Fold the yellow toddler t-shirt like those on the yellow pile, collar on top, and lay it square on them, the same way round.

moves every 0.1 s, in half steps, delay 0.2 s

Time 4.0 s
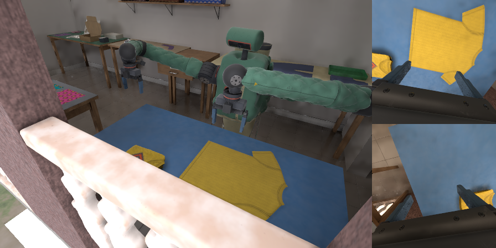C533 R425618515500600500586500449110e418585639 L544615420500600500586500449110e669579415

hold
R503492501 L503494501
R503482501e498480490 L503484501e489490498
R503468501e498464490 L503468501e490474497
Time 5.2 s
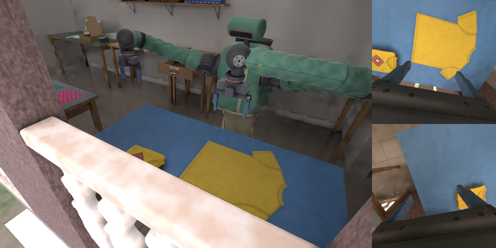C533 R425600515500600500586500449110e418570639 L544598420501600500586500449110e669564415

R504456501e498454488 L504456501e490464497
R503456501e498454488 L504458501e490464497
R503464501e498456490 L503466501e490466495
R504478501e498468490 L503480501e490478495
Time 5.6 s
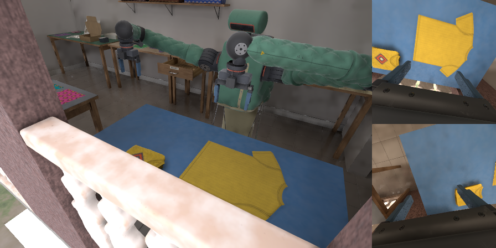C533 R425591515500600500586500449110e418561639 L544589420500600500586500449110e669554415

hold
R503498501
hold
hold
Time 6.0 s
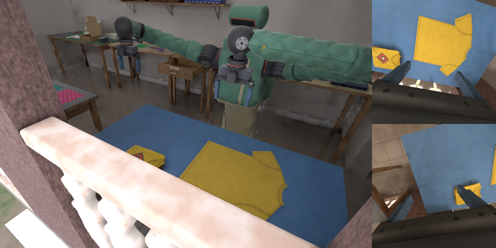C533 R425588515500600500586500449110e418555639 L544586420501600500586499449110e669549415

hold
R508496497 L504498499500502500500
R511498494500496500500 L504500494
R518502485500494500500 L505506490500506500500
R523504477500492500494 L507510485500508500494
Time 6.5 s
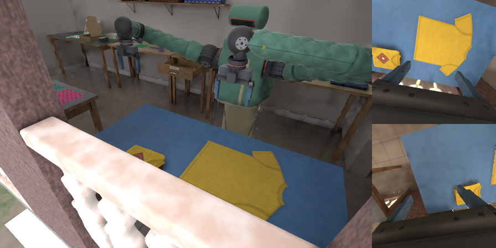C533 R425588515500600500586500449110e418555639 L544585420501600500586499448110e669549415

R531508468500488500500 L507514478500512500500
R538510458500484500490 L509520471500514500490
R546514451500482500500e497466439 L509524465501518502500
R552518445500480500494e499462432 L509528461501520502494
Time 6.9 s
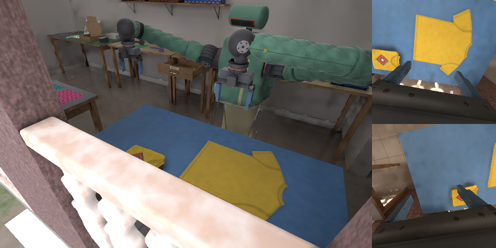C533 R429590510500600500589500454106e417553634 L545588417501600500582499443104e670551414

R558522436498476501500e499466422 L510532456498524501500
R561526429498474501494e501468408 L508538452498526501494
R566530423500472500500e501470397 L509540448500528500500
R569534422500470500494e505474390 L510544445500530500494
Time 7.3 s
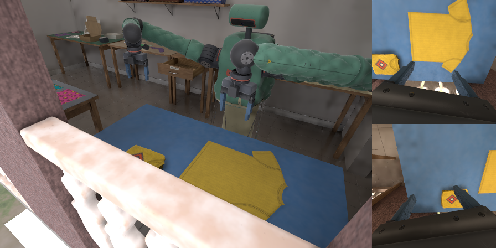C533 R440594498500600500595500468094e417546622 L546595408500600500573500432094e672556413

R569536422498468501500e507480391 L511544447500530500500
R567534422498470501494e509486390 L511546449498530501494
R566536425497470499500e511492390 L510544452499530503500
R563538426499470498495e514498391 L508544452499528503495
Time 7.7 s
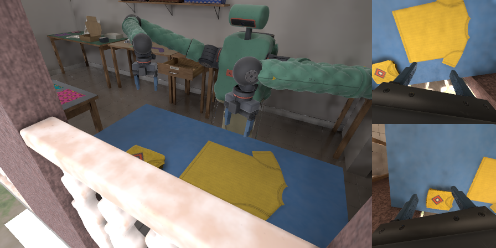C533 R453602481500600501599500490082e418540602 L547604397501600501556500417082e672562412

R558538430500472500500e516504392 L508544457500528500500
R556540431498472501495e519508393 L506546457500528500495
R551540435498472501500e518514402 L505546462498528501500
R550542437498472501495e520518403 L506546464498528501495
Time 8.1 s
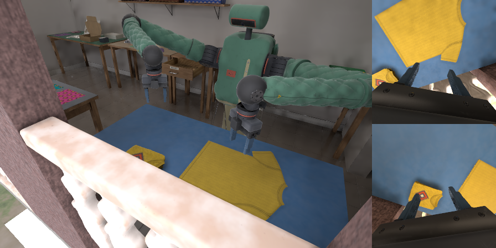C533 R467611464500600501599500512071e421538581 L549615386500600501537500407071e673568411

R547542442497474499500e520522410 L505544466498526501500
R542542444499474498496e520526414 L504544469500526500496
R538544446500474500500e521530416 L502544471500526500500
R538546446498474501496e524532415 L503548473498526501496
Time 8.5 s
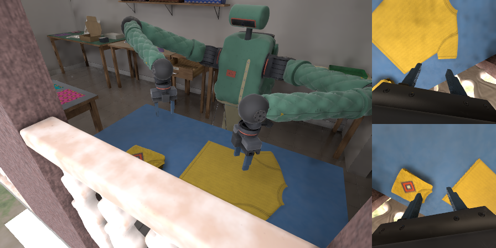C533 R477621450500600500595500532061e425540563 L550626377500600500517500401061e673574410

R537546448498474501500e524534421 L502546476498524501500
R533546450498476501496e524536425 L503544478498524501496
R533552452500476500500e525544423 L502546476500524500500
R530550453499476498496e525542429 L502546476500524500496
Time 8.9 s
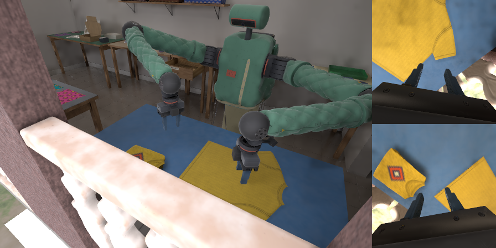C533 R485631438500600500587500550053e430544548 L550636371500600500498500400053e672579409

R529552456497476499500 L501548480498524501500
R529554456498476501497 L501546480498524501497
R527554456498478501500 L501546480500522500500
R524554460500478500497 L500546483500522500497e473526495
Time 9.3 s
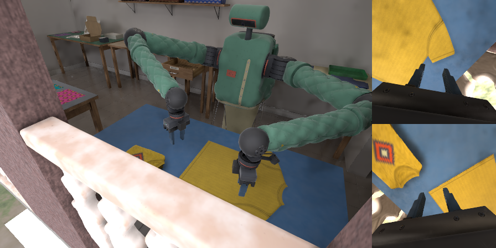C533 R492643427500600500576500565045e434551535 L551647365500600500480500402045e671583409

R521556465500478500500 L499544485498520501500
R518550468498482501500e526546450 L498540490498518501500
R516546473497484499500e526542454 L499536492500516500500
R511538477497486499497 L499530492500514500497
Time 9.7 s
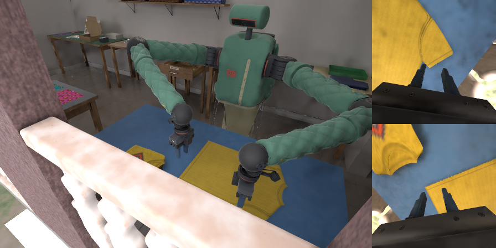C533 R497655417500600501564499576039e439560523 L551658361500600500464500407039e669588408

R506532483498488501500 L499526496498512501500
R506528487500490500500 L499522498498510501500
R505522490500492500500 L499514498500508500500
R504516492500494500500 L500512500500506500500
